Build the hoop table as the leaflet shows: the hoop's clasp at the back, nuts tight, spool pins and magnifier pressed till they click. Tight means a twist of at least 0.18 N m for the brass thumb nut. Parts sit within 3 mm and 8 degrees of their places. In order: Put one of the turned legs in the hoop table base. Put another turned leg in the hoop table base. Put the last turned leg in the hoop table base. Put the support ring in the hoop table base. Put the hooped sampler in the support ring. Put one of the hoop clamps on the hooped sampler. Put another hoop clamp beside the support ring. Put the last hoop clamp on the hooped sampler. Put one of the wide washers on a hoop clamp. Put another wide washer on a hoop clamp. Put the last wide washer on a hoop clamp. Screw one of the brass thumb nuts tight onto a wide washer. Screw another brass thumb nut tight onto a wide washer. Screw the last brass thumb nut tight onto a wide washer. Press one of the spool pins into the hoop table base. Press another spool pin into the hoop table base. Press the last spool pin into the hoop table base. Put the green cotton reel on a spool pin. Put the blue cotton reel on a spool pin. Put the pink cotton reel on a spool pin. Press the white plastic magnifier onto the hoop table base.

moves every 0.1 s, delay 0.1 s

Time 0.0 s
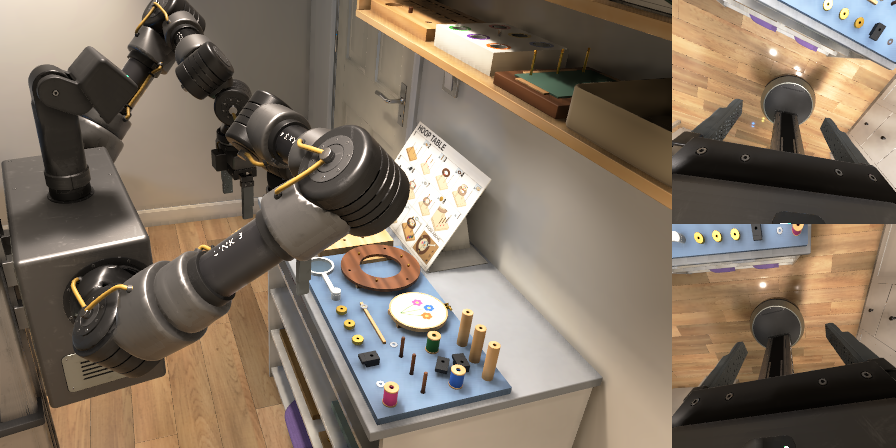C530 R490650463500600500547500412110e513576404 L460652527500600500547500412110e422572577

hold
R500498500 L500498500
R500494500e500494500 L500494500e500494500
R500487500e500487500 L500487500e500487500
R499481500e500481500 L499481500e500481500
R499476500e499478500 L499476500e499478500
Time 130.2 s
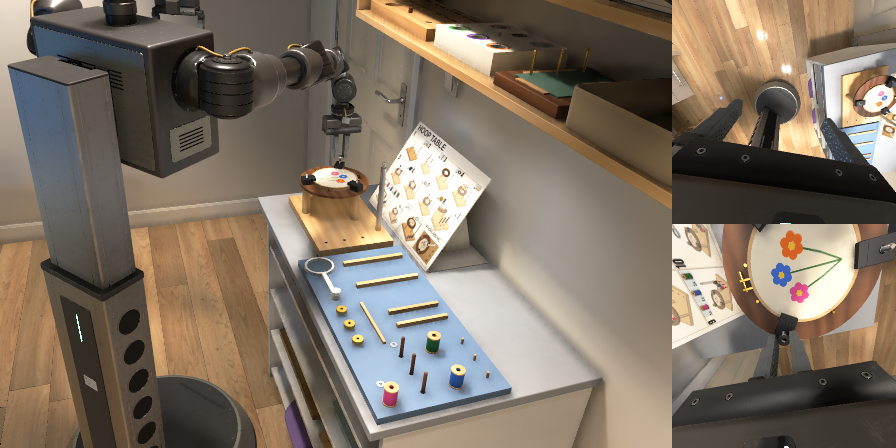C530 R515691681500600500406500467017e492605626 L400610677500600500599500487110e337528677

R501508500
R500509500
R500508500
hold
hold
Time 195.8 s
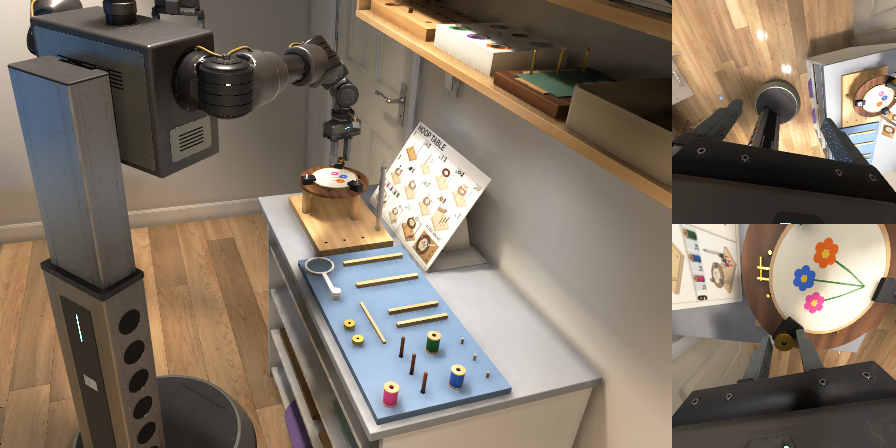C530 R515694681500600500429500430035e496602624 L400610677500600500599500487110e337528677

R500500500500456500500e503493500
R500500499500478500500
R500500500500494500500
hold
hold
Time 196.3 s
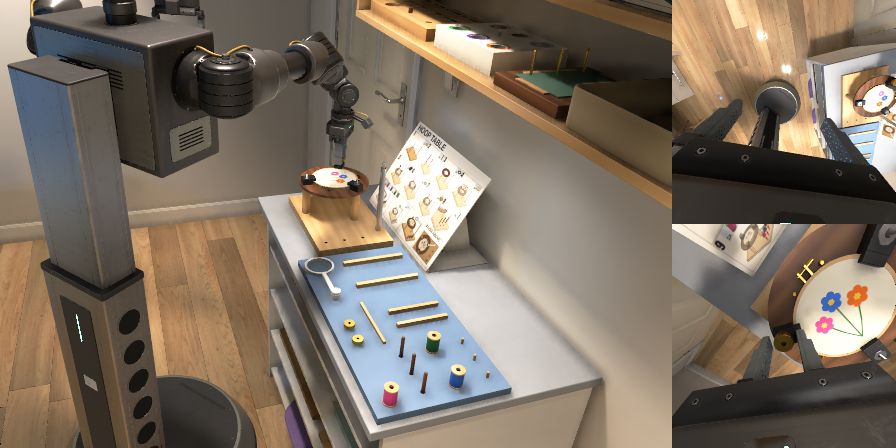C530 R515694681500600500472500404035e496600624 L400610677500600500599500487110e337528677

R500500499500500500465
hold
hold
hold
hold
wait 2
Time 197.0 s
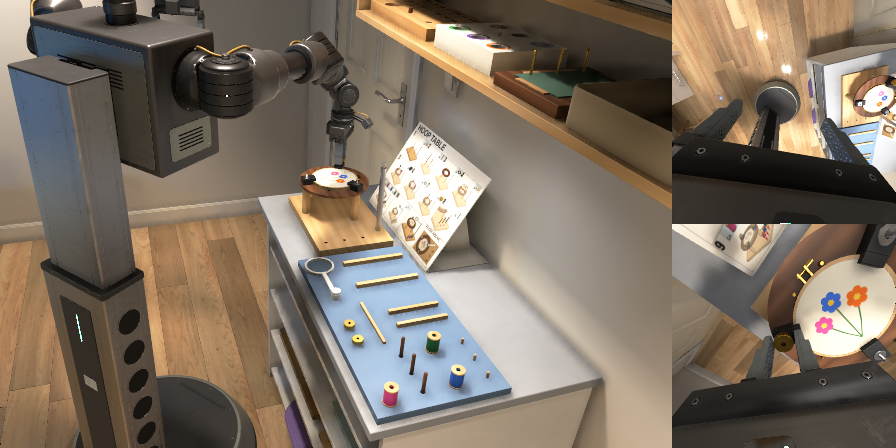C530 R515695681500600500472500404026e497600624 L400610677500600500599500487110e337528677

hold
R500500500500504500500
R500500500500523500500
R500499500500544500500
R500499500500554500500e488517504
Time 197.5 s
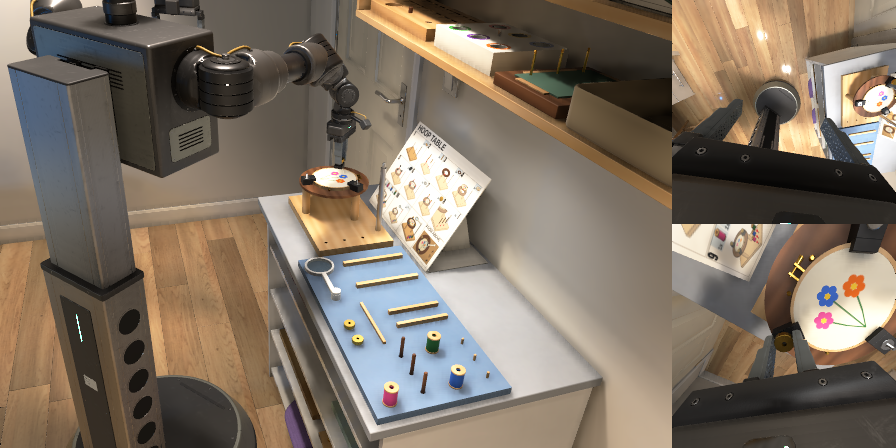C530 R515695681500600500452500412025e496601624 L400610677500600500599500487110e337528677

R500500500500556500500
R500499500500556500500
R500499500500556500500e488510504
R500500500500557500500e495504501
R500500500500557500500e500500500
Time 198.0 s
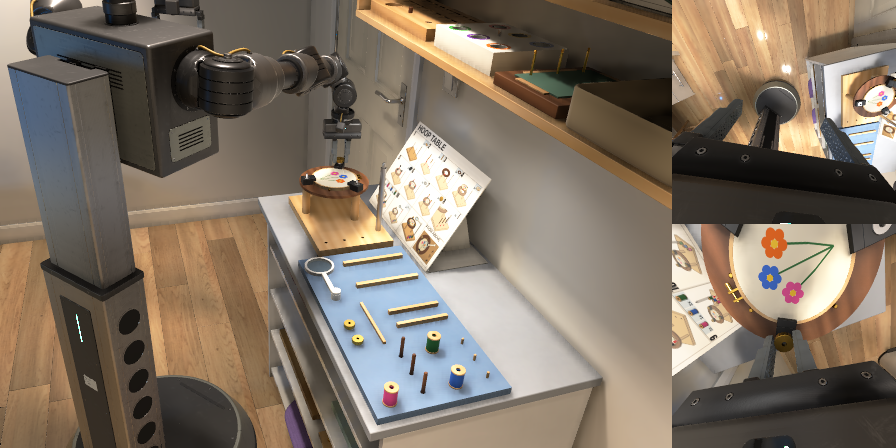C530 R515695681500600500400500495025e489609626 L399610677500600500599500487110e337528677

R500500500500556500500e501499500
R501500500500556500500e503498499
R501500500500557500500e502499499
R501500500500556500500e501500500
R501499500500556500500e500500500
